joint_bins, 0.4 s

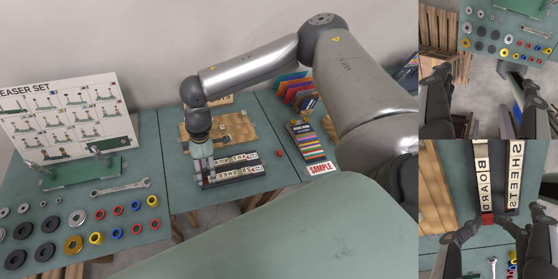R joints 89 31 -111 111 -70 -4 -2, 424 -129 886, -8 1 -100, -98 16 8, 17, tips 0 -19 145, 23 79 145, 0 16 146, -23 79 145. L joints 11 129 -4 127 -71 35 -143, 347 444 1177, 0 0 -100, 0 -100 0, 126, tips 0 76 145, 23 -74 147, 0 -74 147, -23 -74 147. Torso joints 797. Base. Head -23 56. Camera 119 -26 1511, 51 -22 -83, -39 -92 0

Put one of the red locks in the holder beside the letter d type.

124 127 126 124 131 125 124 4 128 128 128 128 128 128 128 128 128 128 128 128 129 129 129 127 127 130 127 255 128 128 128 128 128 128 128 128 128 128 128 128 126 128 128 128 128 128
